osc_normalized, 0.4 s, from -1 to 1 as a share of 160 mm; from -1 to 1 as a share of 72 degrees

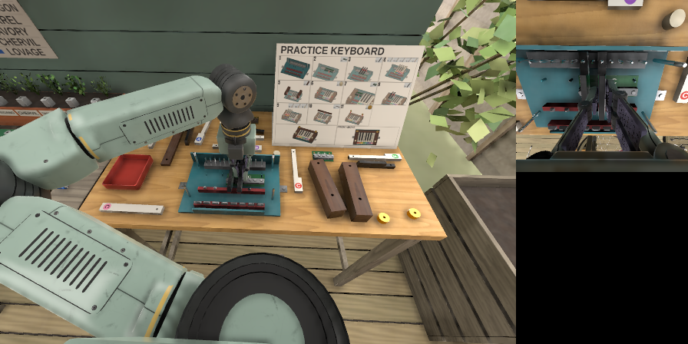R 586 66 50, 0 0 -100, 0 -100 0, 12. Base. Camera 231 3 497, 62 2 -78, 4 -100 0

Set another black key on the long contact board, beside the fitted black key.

[0.000, -0.001, -0.004, 0.000, 0.000, 0.000, 0.56, 0.000, 0.000, 0.000]
